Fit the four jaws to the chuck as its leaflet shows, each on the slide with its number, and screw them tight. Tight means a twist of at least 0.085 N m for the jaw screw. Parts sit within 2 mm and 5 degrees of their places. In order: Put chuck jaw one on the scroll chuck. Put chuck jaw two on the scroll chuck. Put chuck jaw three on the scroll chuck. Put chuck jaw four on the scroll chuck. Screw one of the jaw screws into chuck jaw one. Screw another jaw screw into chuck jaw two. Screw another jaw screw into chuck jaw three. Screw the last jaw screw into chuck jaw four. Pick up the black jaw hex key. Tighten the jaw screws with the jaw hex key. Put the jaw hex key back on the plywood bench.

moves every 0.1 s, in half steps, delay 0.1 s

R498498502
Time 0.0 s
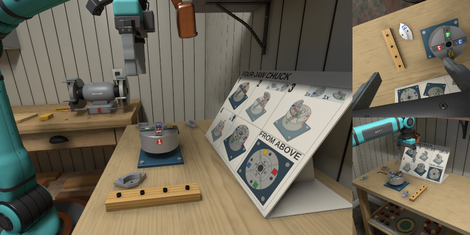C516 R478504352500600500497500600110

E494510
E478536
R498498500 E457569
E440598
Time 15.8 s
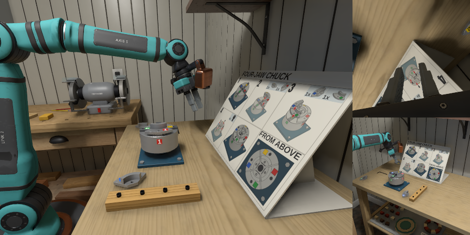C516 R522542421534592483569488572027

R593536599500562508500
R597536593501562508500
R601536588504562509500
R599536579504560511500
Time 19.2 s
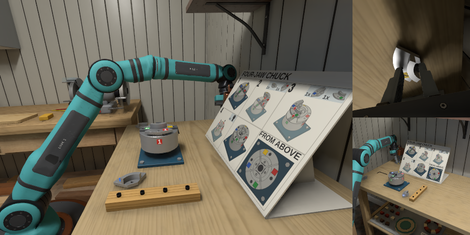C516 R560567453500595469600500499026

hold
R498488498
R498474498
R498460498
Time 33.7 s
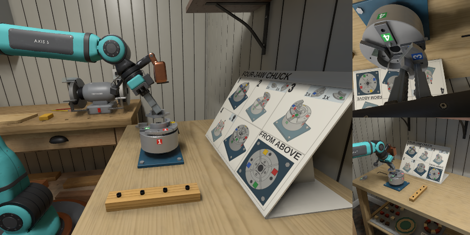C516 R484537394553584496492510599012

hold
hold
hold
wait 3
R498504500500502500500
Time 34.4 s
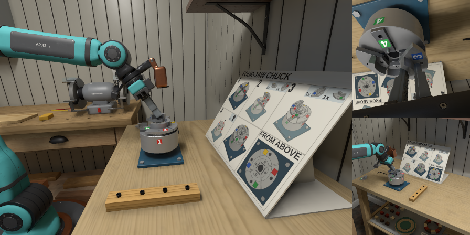C516 R484540394553585496492510599012

R498510500498502500500
R498514500
R498514500
R496512500
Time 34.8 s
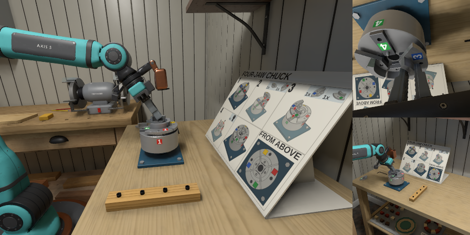C516 R484542394553585495492511599012

R498508500
R498504500500502500500
R498500500
hold
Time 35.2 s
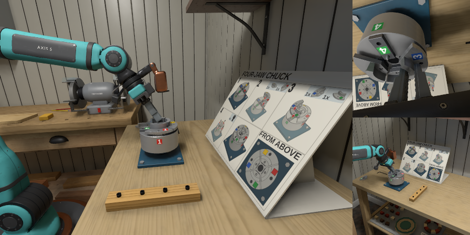C516 R484544393553585495493511599012

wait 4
R498502500500500500515
hold
hold
hold
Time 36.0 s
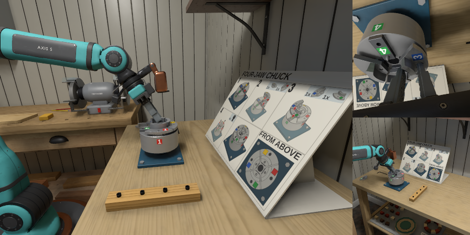C516 R484544393553585494493511599026

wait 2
R500488500
R498472504
R491450519
R479440543502498500500
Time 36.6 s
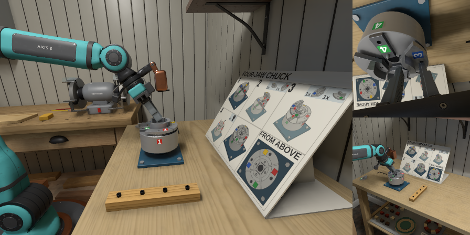C516 R484542393553585495493511599027

R463466580
R448502613504498502500
R438538634506500502500
R435552640508500505500
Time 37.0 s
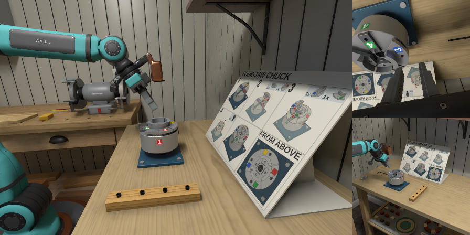C516 R478536405553585496493510599027

R435560642508502507500
R436562640510502507500
R436560638510500507500
R442554631510500507500
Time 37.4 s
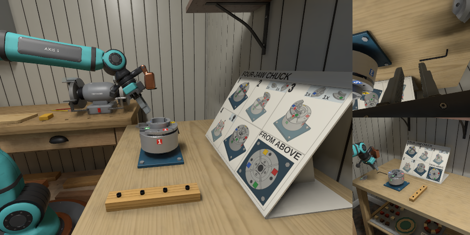C516 R468546430550586498494506600027

R449546611508500506500
R460542588508500504500
R473534556
R484528533
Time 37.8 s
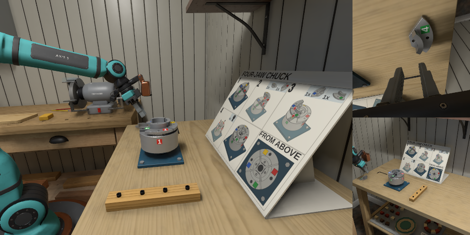C516 R459555450548588501494502600027

R493518514
hold
hold
hold
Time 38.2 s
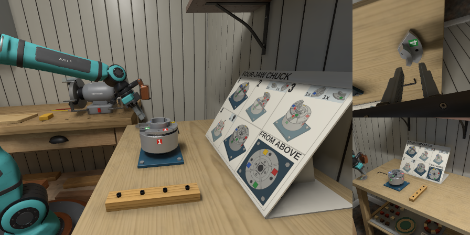C516 R457559455547588503494500600027

hold
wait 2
R498506500
R500516498500500502500
R500530498
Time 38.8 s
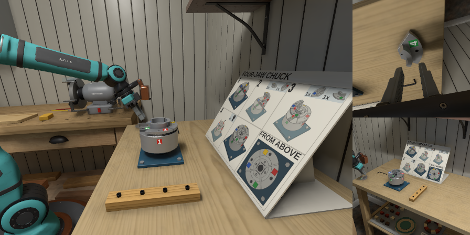C516 R457560455547588503494500600027

R500538498
R498534500
R498524498
R498512500
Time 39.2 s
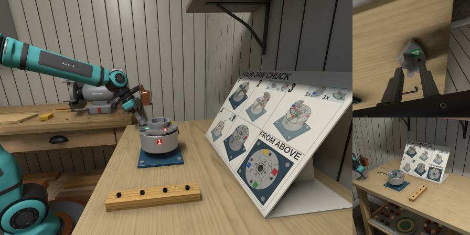C516 R457566454546589503494500600027

hold
hold
hold
R498498498500498500473
hold
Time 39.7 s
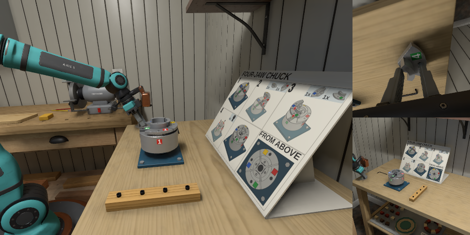C516 R457567454546588503494500600027

hold
hold
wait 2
R500490500
R500476500
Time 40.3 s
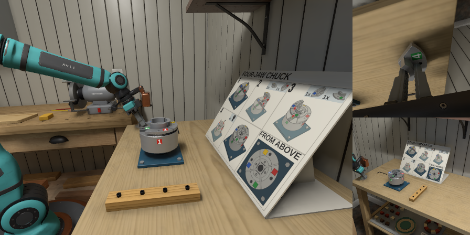C516 R457567454546589503493500600012

R498462500
R498458500
R498466500
R498478498
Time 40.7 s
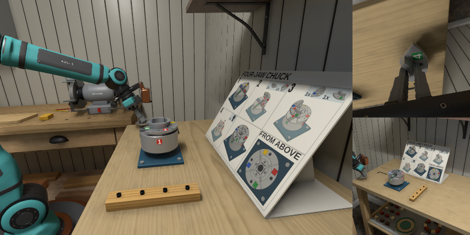C516 R457562454546589503493500600012

hold
hold
R498496500
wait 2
R498486494500496500500
R501476484498490500500
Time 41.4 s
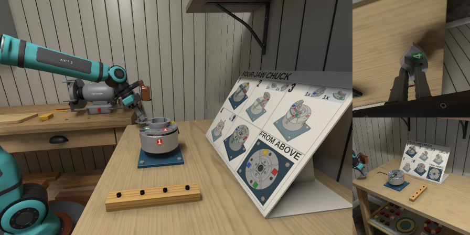C516 R457560454546589503493500600012

R509464463496476500500
R516458441494462499500
R521454420492448501500
R523452409492440500500
